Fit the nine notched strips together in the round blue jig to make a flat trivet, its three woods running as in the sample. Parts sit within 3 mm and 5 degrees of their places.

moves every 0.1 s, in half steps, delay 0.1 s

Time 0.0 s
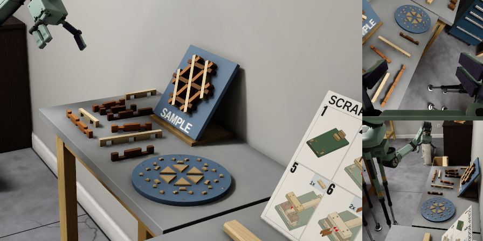C522 R430589590548565442443473422120e336612636

hold
B498497500
B492490500
B483480500
B476472500
B473467500
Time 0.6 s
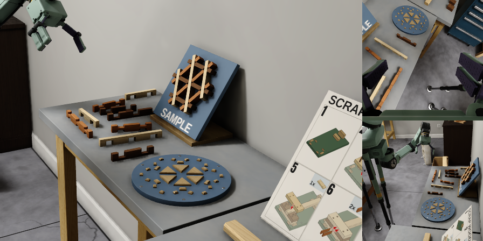C522 R431589583548565441443473422120e337612631

B472466499
B475469499
B480476500
B488485500
hold
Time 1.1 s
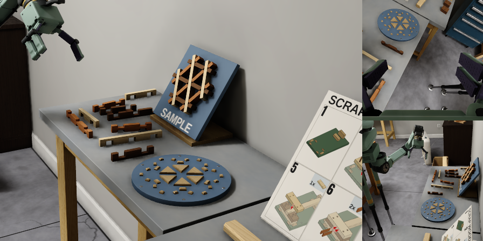C522 R433589562548565442443473422120e339612610

hold
hold
hold
hold
hold
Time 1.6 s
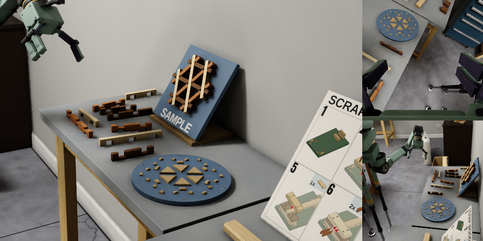C522 R433589562548565442443473422120e339612609

R524514501506486496460
R549528500510472494460
R558534500513468493460
R557534502513466491460
R556534504513466491460
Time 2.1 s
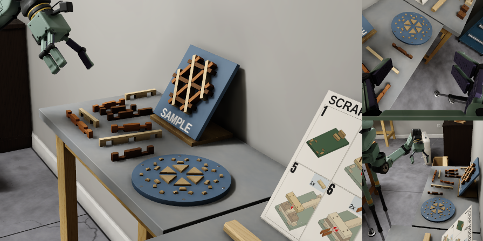C522 R443595562560567456457481412103e338611608

R555536503513466491460
R554538500513466491460
R553540497513464491464
R550540498513464491500
R548542497513466491500
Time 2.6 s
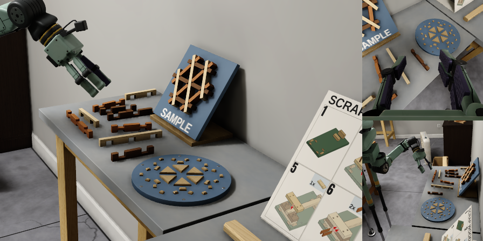C522 R457605562574566486486494401057e336601607

R547544495508466493500
R547548492504464496500e560452501
R545552491502464496500
R543552490502464496500
R541554489502462496500
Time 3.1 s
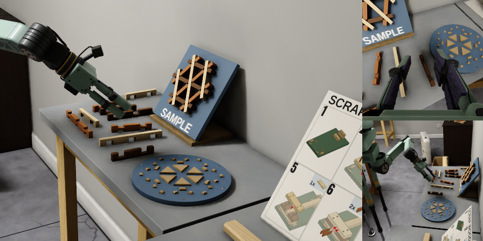C522 R470618560577563514518500402044e349588607

R542556488502462496500
R540558487502462496500
R533554488502466496500
R521534490501478498500
hold
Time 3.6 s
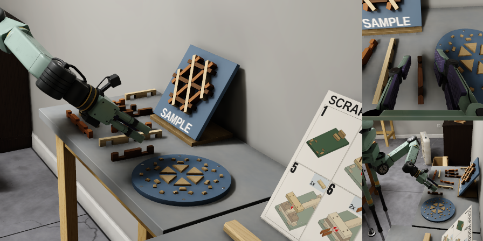C522 R480633557570560538548500412044e378583604

R500500500500498500500
hold
R499504502500500500486
R495518506
R490532511500498500500
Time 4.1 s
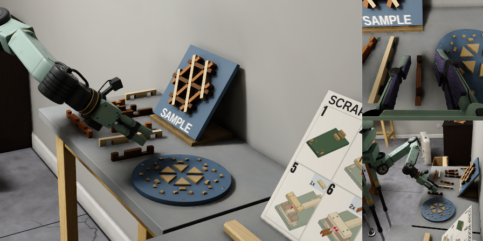C522 R480634557569560539549500413044e381583603

R491534509
R496530504
R497528501
R500526500
R500518500
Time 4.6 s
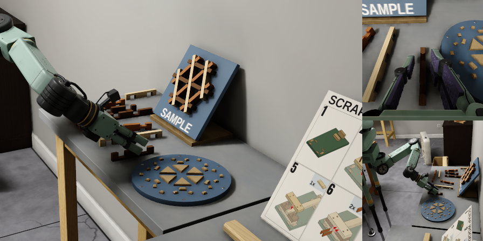C522 R478642559569560540550500413030e381588604

hold
hold
R500498500500500500470
hold
R500500500
hold
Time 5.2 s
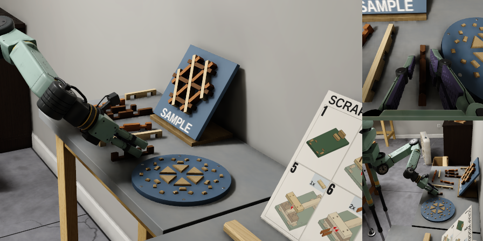C522 R478643559569560540550500413025e382589605

hold
hold
hold
hold
hold
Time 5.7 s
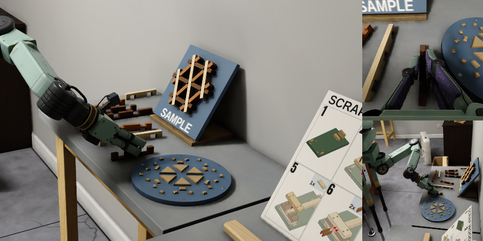C522 R478643559569560540550500413011e382589605

hold
R501462498e491474496
R502428496500502500500e482456491
R506426487500510500500
R513448478500518500500
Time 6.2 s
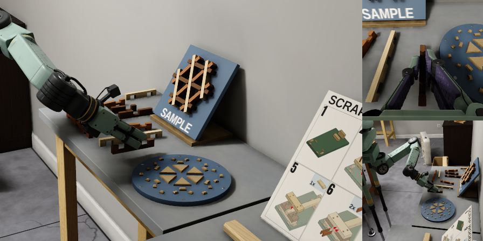C522 R478636558569560539549500413011e380584604

R518466473500528500500
R517480471500536500500
R518488469498540499500
R520492465498540499500
R521494463499540497500
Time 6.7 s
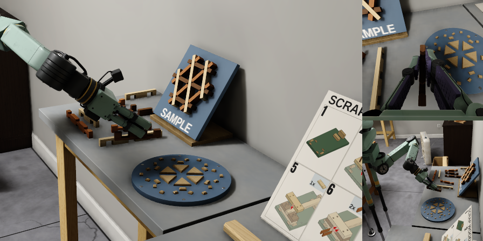C522 R482627551577561520525500403011e374584605

R519496462501540498500
R521496463500540500500e491510504
R521496463500540500500e496506503
R519498462498538499500e501510503
R519500462498538499500
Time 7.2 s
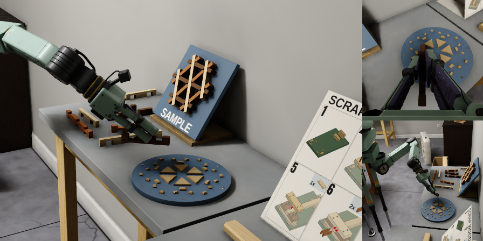C522 R488626541579560492489501401011e371588606

R519502462500540500500
R519504462500540500500
R519506462500540500500
R518506464500538500500
R519504462500538500500
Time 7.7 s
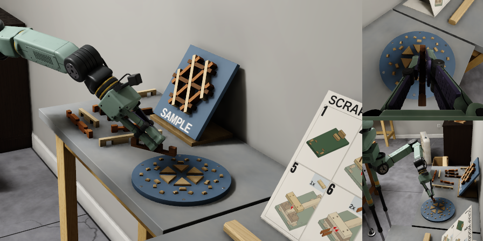C522 R493627531571560464455500411011e376592607

R518506464500538500500
R515510470498540499500
R511516474498540499500
R507526481500538500500
R504528488500534500500
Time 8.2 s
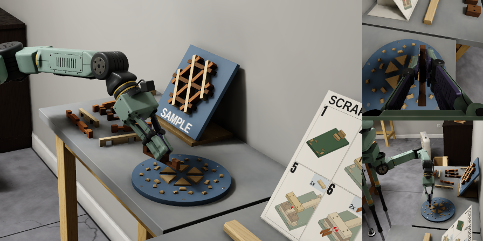C522 R497629523554560441426499432011e388608606

R501520494499522502500
hold
R499500502500502500500
hold
hold
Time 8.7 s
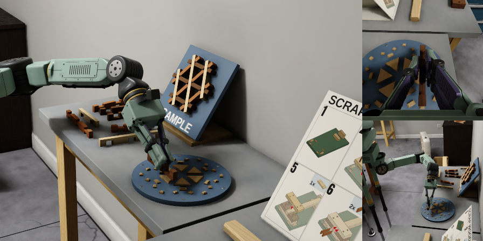C522 R497633521543560432416498446011e393616604

hold
hold
R501510498
R502522496
R501526498
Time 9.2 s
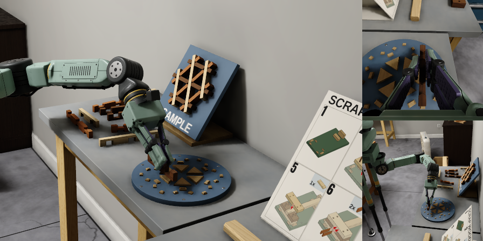C522 R498634521543560432416498446011e393616604

R500524500
R500522500
R500520500
R500514500
hold
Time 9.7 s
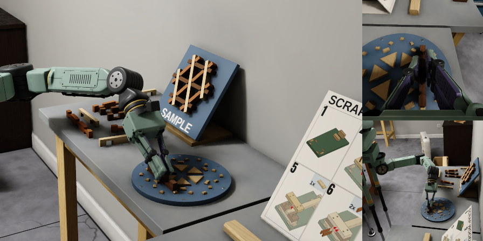C522 R498640521543560432416498446011e393619604

hold
R500502500502500501510
R500502500502500501504
R500500500500500500500
hold
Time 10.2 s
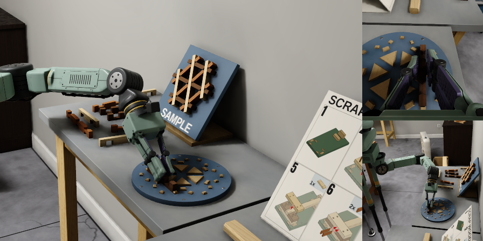C522 R498641521543560433416498446015e393619604

hold
hold
R501462503
R496428512500498500515
R488428537500488500500
R481452564500476500500
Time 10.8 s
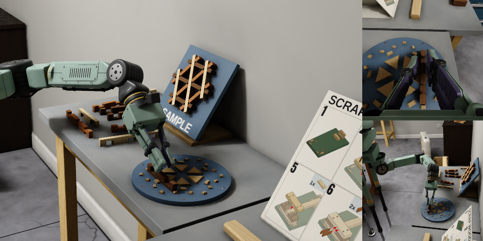C522 R497633522543560433416498445016e393616604

R474476588501466498500
R467492602501462498500
R464498607499462497500
R466498608498462499500
R466500613500460500500
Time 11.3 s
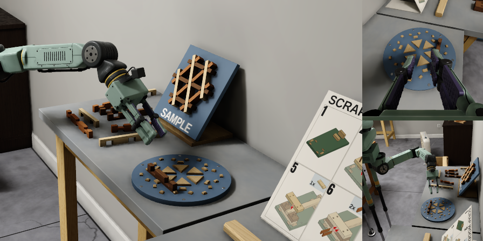C522 R490626545562559448436500423030e370609610

R466500608500460500500
R466502608501460498500
R466502608501462498500
R464504612500460500500
R465504610500460500500
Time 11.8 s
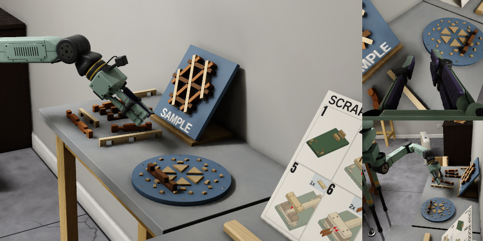C522 R481627574577558474468500405030e346604609

R464506607502460501500
R463508609502460501500
R464510612500460500500
R466508608501462498500
R462510611501460498500
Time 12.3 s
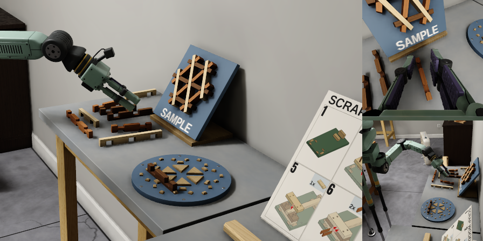C522 R471628603581558503504500400030e331599605

R463508609500460500500
R464510607500460500500
R465510601502462501500
R477506564502476501500
R493502523
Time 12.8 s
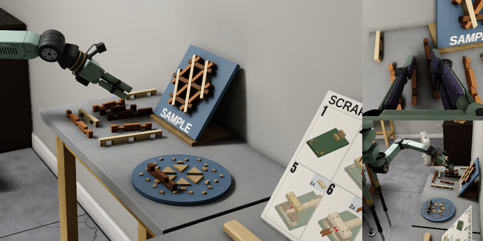C522 R461631632575558531538500408030e325598603

R501500503500498500500
hold
R501504498
R500522496
R500540496
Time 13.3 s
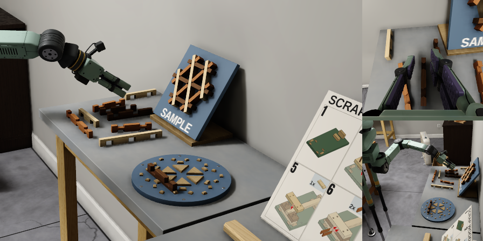C522 R460631635574558534542500409030e325599603

R501544498
R501536498
R499532497
R498528499
R500518500
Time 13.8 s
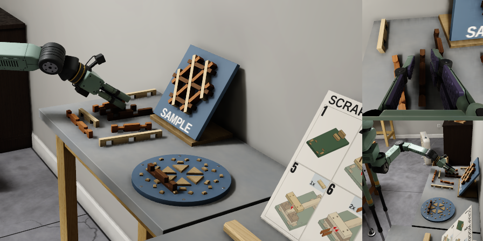C522 R461641634574558534542500409030e325605604

hold
R500500500
R500500500500500500470
hold
R500500500
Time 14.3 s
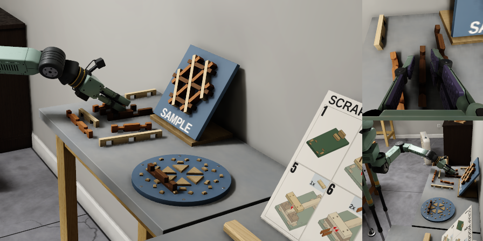C522 R460643635574558534542500409029e325607604

hold
hold
hold
hold
hold
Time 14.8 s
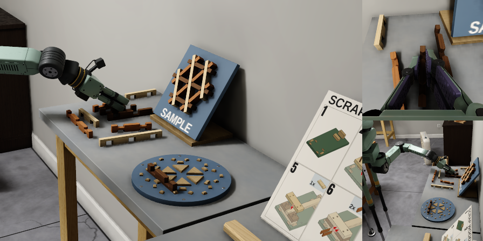C522 R460643635574558534542500409011e325607604

hold
hold
R501464498
R503430495500502500500
R513422478500508500500
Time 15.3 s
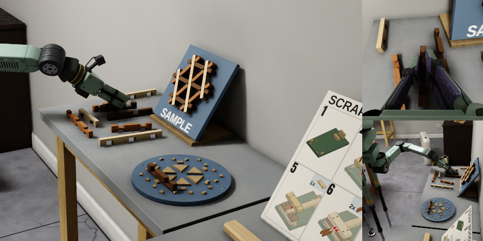C522 R461639634574558534542500409011e325606604

R529442456500518500500e513460500
R544466435500526500500
R553480417500534500500
R557494410500536500500
R558496408500538500500
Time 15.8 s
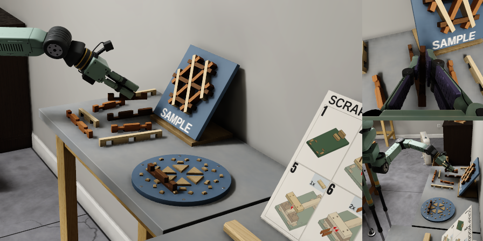C522 R470627619579558518522500402011e330597604

R558494406500538500500
R558494408498538499500
R557496410498538499500
R557498410501536498500
R555498409501536498500
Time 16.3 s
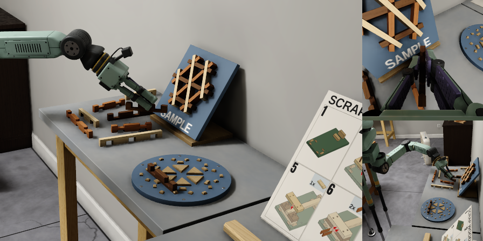C522 R486626594581558490487500401011e345601609

R558500404500538500500
R558502406500538500500
R558502408500536500500
R554502411498536499500
R554502411498536499500
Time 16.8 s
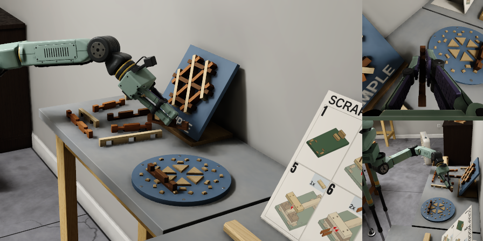C522 R501626569573558463455500411011e367607610

R558506408500536500500
R557506410500536500500
R557504405500536500500
R554508411500536500500
R542524429500534500500
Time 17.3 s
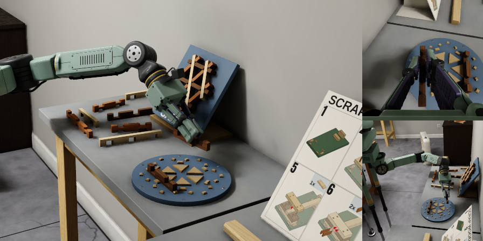C522 R516627545556558441427500431011e394613604

R527536451497530501500
R512528477497518501500
R504510493
hold
hold
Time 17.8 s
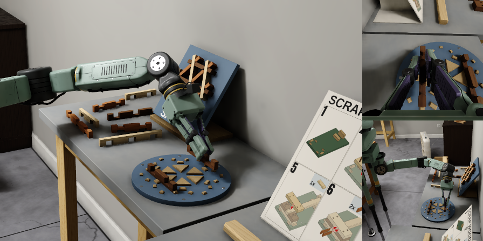C522 R521633536544558431416498446011e408619596

hold
hold
hold
R501500503
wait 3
R499512497
R499522497500502500500
